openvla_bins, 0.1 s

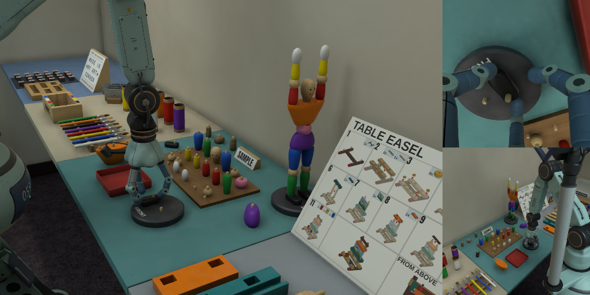R -188 115 1113, -3 92 40, 45 -34 83, 45, tips 0 -34 147, 21 12 144, -29 18 147. Base. Camera 593, 2 -92 -40

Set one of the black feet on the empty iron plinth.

128 128 128 128 128 128 102 128 125 128 132 130 129 126 129 128 128 128 128
